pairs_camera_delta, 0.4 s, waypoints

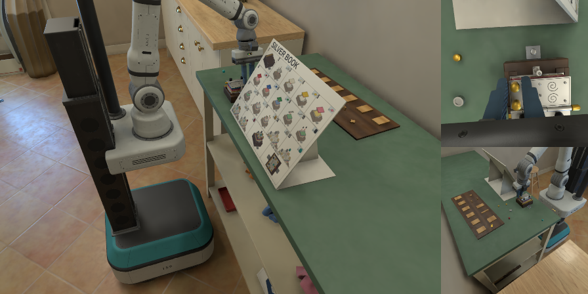R 109 -261 1214, 8 88 47, -95 21 -24, 17. Base. Camera 1506, -1 -77 -64

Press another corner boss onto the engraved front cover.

position x=+0 y=-7 z=-6 grip=+9 | base forward=+0 left=+0 turn_left=+0.0
